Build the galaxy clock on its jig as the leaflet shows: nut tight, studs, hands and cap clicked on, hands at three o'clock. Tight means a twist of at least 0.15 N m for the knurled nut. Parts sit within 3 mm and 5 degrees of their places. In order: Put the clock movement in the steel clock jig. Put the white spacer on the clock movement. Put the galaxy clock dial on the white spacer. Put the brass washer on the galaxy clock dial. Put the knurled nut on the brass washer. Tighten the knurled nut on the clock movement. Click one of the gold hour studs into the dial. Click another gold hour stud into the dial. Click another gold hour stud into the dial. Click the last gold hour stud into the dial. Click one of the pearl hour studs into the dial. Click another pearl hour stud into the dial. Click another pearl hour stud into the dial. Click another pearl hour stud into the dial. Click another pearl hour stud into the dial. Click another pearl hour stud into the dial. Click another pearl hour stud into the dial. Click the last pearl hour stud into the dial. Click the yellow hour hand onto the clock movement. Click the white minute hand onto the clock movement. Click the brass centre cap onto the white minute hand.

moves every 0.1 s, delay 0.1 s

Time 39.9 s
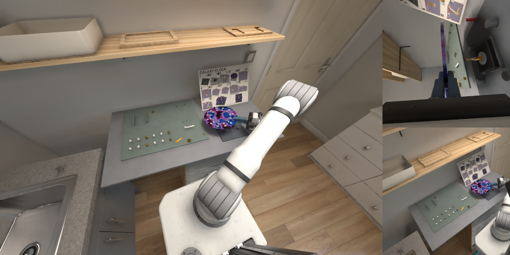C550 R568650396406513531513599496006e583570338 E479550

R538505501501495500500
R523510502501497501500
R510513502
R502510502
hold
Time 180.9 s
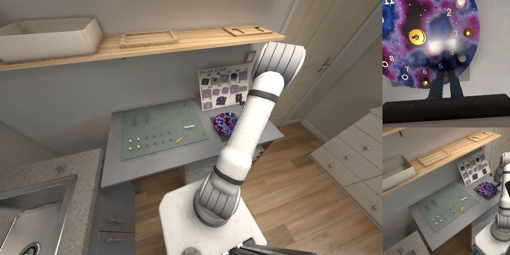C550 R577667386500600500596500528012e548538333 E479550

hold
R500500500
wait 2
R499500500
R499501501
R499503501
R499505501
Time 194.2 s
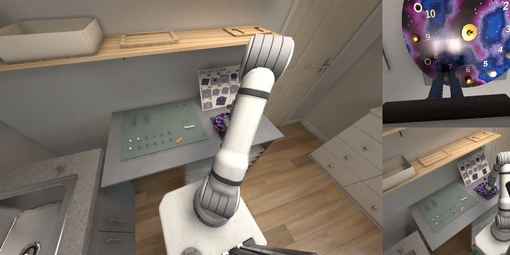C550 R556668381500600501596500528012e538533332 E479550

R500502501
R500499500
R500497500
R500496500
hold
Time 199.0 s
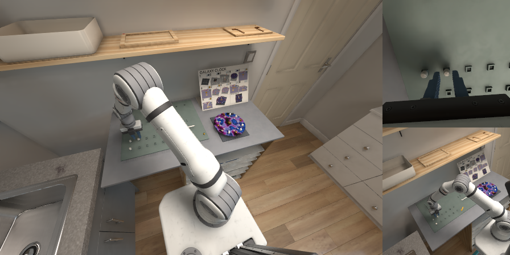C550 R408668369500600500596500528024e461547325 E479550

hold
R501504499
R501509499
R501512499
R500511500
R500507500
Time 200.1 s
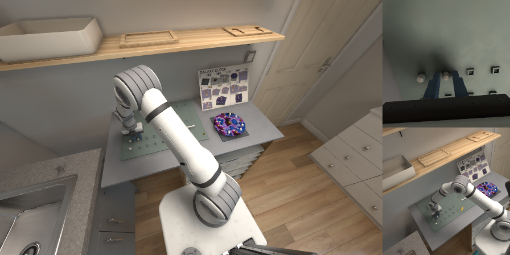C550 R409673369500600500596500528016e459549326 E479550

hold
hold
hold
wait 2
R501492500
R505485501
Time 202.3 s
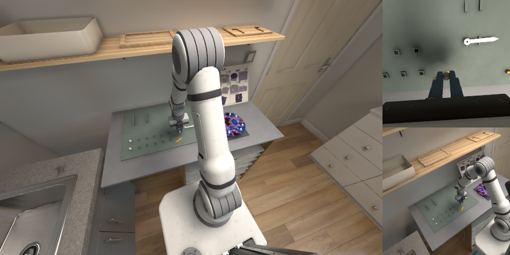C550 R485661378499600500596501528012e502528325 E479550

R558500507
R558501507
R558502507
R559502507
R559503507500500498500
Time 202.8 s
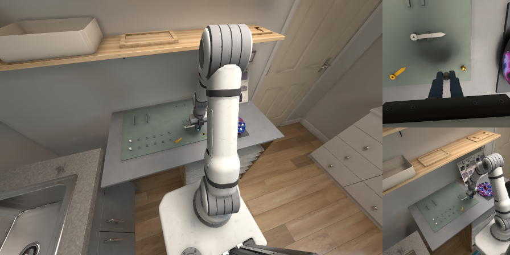C550 R511661381499600500596501528012e516528327 E479550

R558503507
R556503507
R550502506
R542502505
R531502504
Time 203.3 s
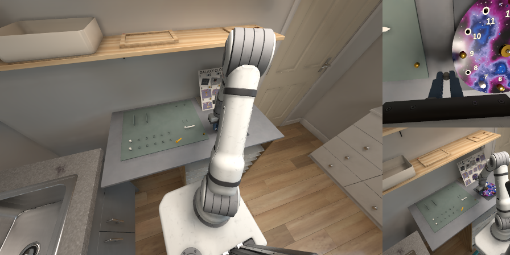C550 R538663384500600500596501528012e529530330 E479550

R522501503
R512501502
R505500501
hold
hold
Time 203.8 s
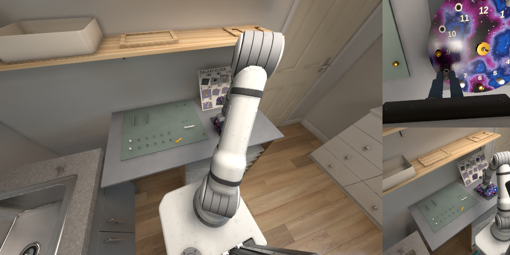C550 R546663385500600500596500528012e532531331 E479550

hold
R500503499
R500506499
R500508499
R500507500
R500507500
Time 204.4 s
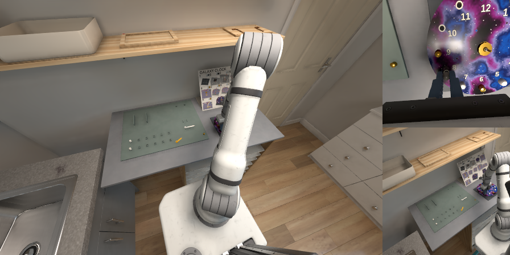C550 R546666385500600500596500528012e532532332 E479550

R500506500
R500504500
hold
hold
R501500501
R502501501
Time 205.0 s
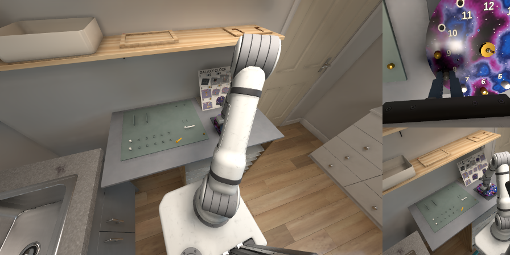C550 R546668385500600500596500528012e533533334 E479550

R502503501
R501505501
R501507501
R501509501
hold
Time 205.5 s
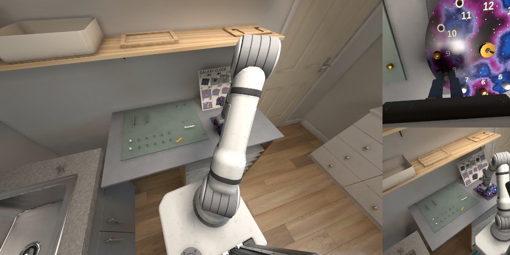C550 R547668386500600500596500528012e533534335 E479550

R501508501
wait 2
R501505501
R500502500
R500499500
R500497500
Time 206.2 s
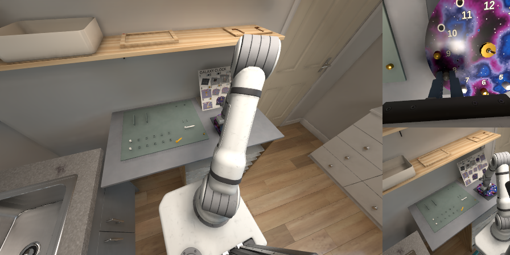C550 R546668385500600500596500528012e533533334 E479550

R500497500
hold
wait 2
R500500500
R500501500501500500512
R500501500
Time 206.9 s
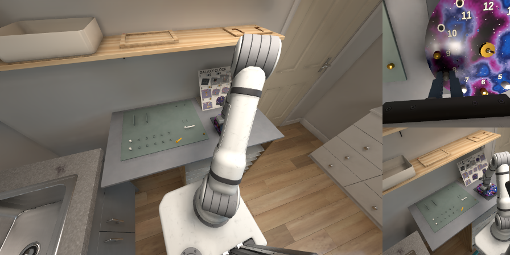C550 R546668385500600500596500528012e533533334 E479550

hold
hold
hold
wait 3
R499492500
R497484499
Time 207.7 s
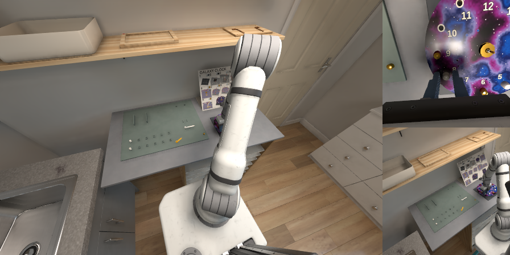C550 R546667385500600500596500528024e532533333 E479550

R485483496
R470488492
R455493490
R447496489
R444497487
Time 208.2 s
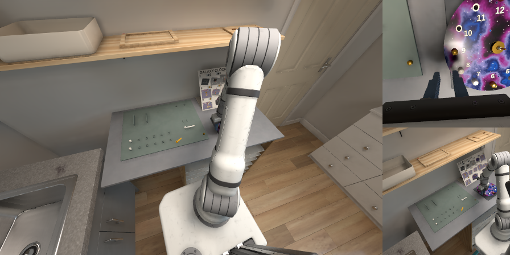C550 R533661382500600500596500528024e523528327 E479550

R443497487
R443498487
R442498487
R442499487
R442499487
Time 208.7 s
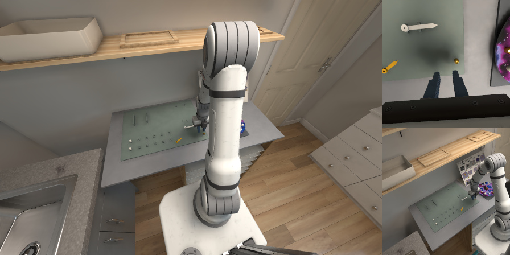C550 R501660375501600501596499528024e510525322 E479550

R443500487
R443500487
R442501487
R442502487499500502500
R442503487
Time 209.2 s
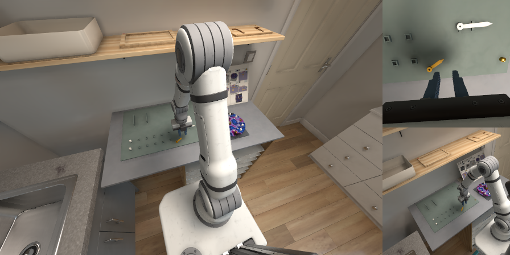C550 R472660368501600500596499528024e496526320 E479550

R442503487
R442504487
R442505487
R443506487
R443506487
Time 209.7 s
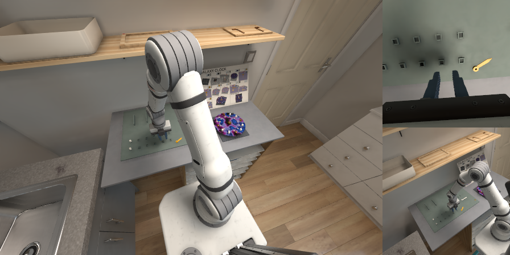C550 R446662362500600500596500528024e481531318 E479550

R443507487
R443507488
R443507488
R445507487
R451506488
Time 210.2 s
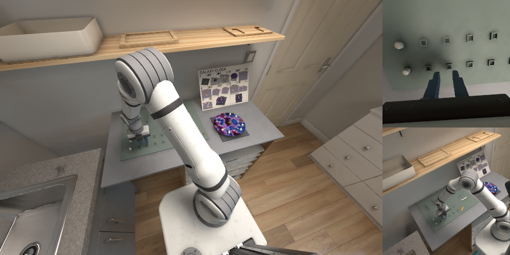C550 R418666355501600500596499528024e465539317 E479550

R459505490
R470503493
R479502496
R489501498
hold
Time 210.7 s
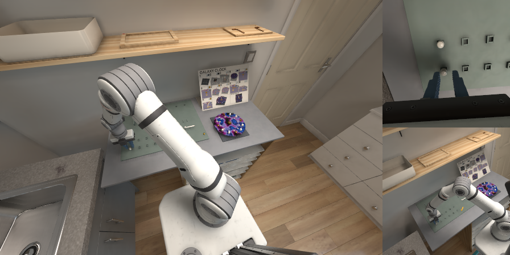C550 R401668351500600500596500528024e457544316 E479550

hold
hold
hold
R501505500
R502509499
R502512499
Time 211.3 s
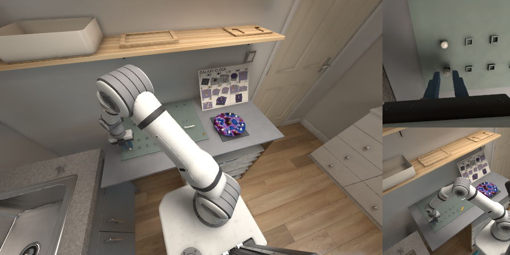C550 R401670351500600500596500528024e456545316 E479550

R501511500
R500507500
hold
hold
R500499500500500500476
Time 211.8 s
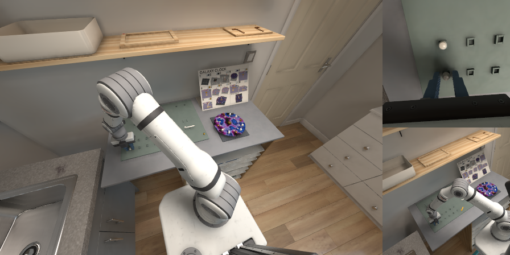C550 R401673351500600500596500528024e455547317 E479550

hold
R500500500
hold
hold
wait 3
R501492500
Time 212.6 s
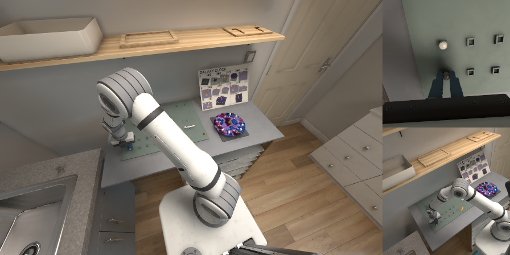C550 R401673351500600500596500528012e455546317 E479550

R505485502
R516483507
R530488512
R543492517
R550493519
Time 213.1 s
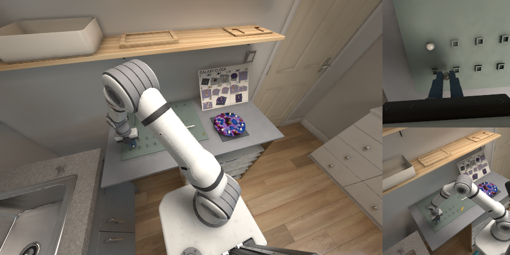C550 R412667355500600500596500528012e463540317 E479550

R553493521
R553494521
R554494521
R554494521
R554494522
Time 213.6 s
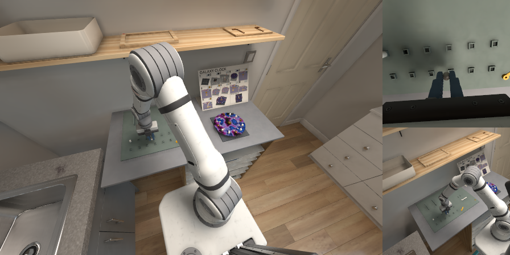C550 R439663366499600500596501528012e479533322 E479550

R554495522
R554495521
R554496521
R554497521
R555498521
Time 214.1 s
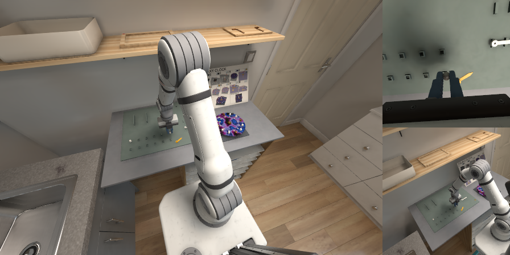C550 R466661377499600499596501528012e493530326 E479550

R555499521
R554499522501500499500
R554500522
R554500522
R555501521500500499500
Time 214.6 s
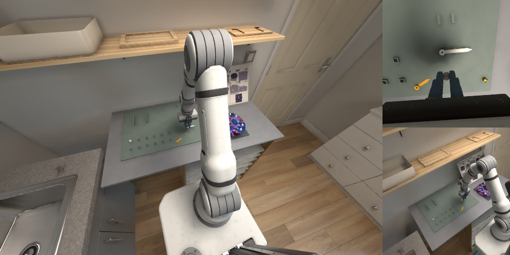C550 R494661388499600500596501528012e506530330 E479550

R554502521
R554503522
R554503521
R554503521
R552502520
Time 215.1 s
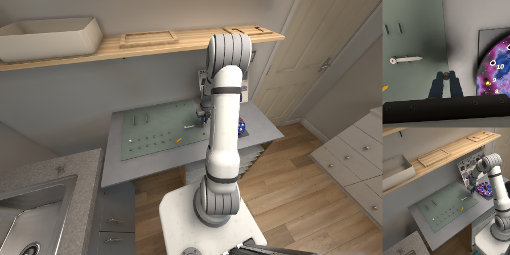C550 R524662400499600500596501528012e520534337 E479550

R546502518
R539502515
R529501511
R520500508
R510500504500500499500
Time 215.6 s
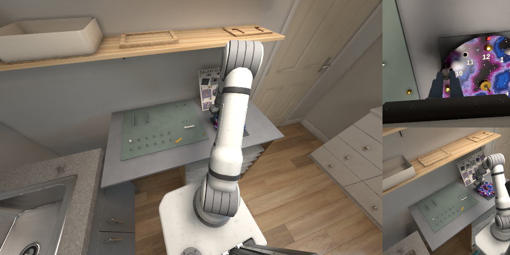C550 R540663406499600500596501528012e529538341 E479550

hold
R500500500
R500500500
hold
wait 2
R500503499
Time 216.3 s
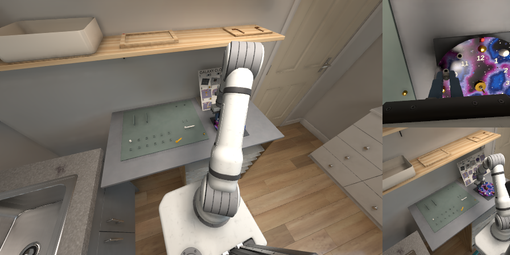C550 R540663406500600500596500528012e529539342 E479550

R500506499
R500508500
R500507500
R500507500
R500506500
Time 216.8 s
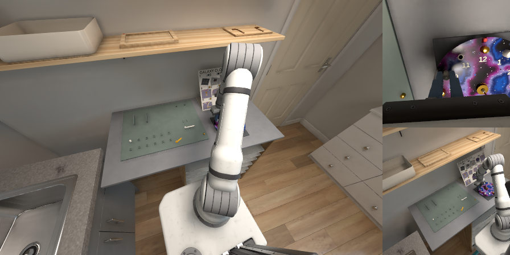C550 R540667406500600500596500528012e529540343 E479550

R500504500
hold
hold
R501500500
R502501500
R502503499
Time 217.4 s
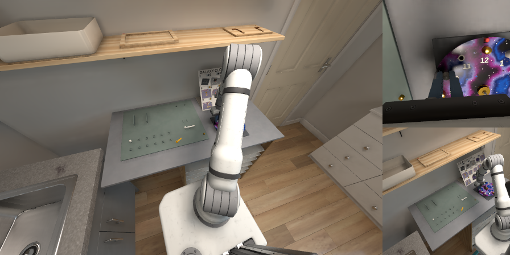C550 R540668406500600500596500528012e530541344 E479550

R501505499
R501507499
R501509499
R501509499
hold
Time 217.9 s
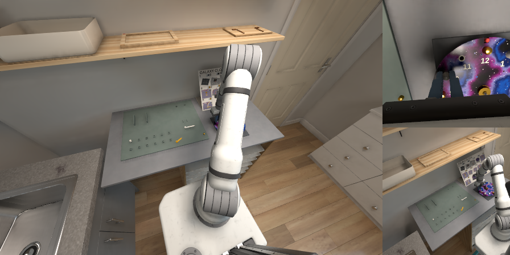C550 R540668407500600500596500528012e530541345 E479550

hold
R501505499
R501502499
R500499499
R500497500
R500496500
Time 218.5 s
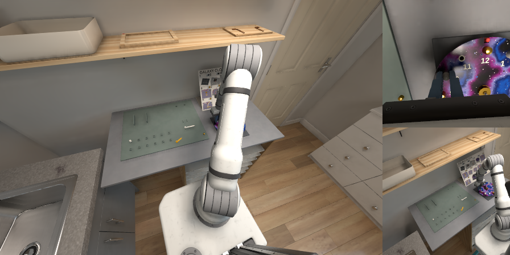C550 R540668406500600500596500528012e529541344 E479550

hold
hold
hold
R500501500
R500502500500500500512
hold
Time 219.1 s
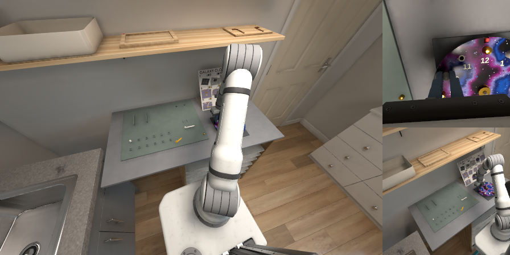C550 R540668406499600500596501528012e530541344 E479550

hold
hold
hold
hold
R500492499
R497484499
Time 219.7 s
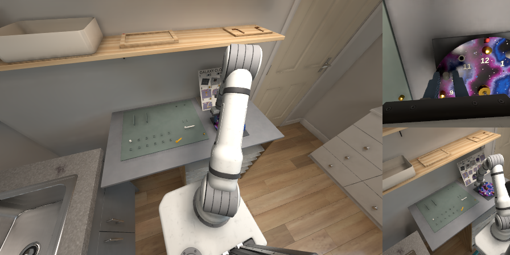C550 R540667406500600500596500528024e529541343 E479550

R485482496
R470488491
R456493488
R448496486
R445497485
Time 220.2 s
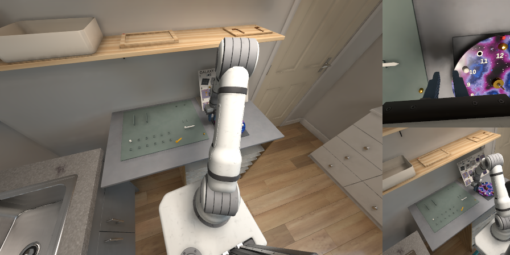C550 R521661401500600500596500528024e521535338 E479550

R444497484
R444498484
R443498484
R443498485
R444499485
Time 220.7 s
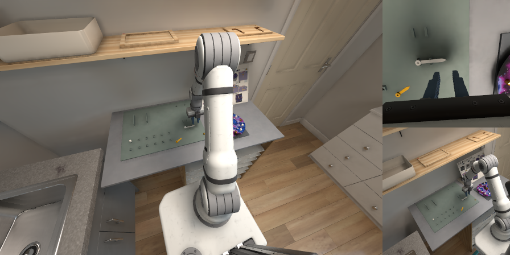C550 R493660393501600500596499528024e507532333 E479550

R444500484
R444500484
R443501484
R444502485
R444503485
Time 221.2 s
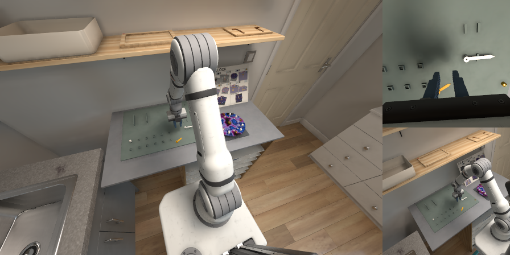C550 R467661386501600500596499528024e493533330 E479550

R444503484
R444503484
R444504484
R444506485
R444506485
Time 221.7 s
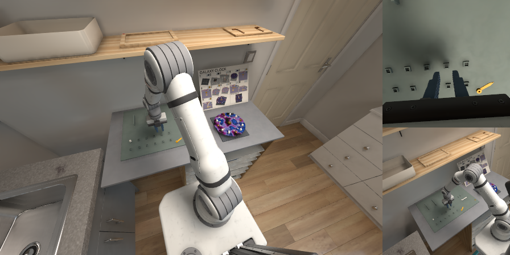C550 R439663378501600500596499528024e478537327 E479550

R444506484
R444506484
R445507484
R447507485
R453506487
